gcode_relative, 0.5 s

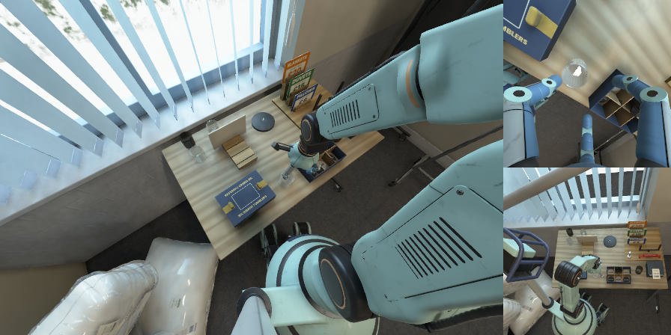R 282 26 127, 5 -1 -100, 63 -78 4, 85, tips 0 -51 147, 43 25 147, -44 26 146. Base. Camera 35 206 690, 42 -3 -91, -7 -100 0

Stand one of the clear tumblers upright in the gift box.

G91 G1 X-11.5 Y11.6 Z-7.9 A0.0 B2.2 C-1.0 S85.9
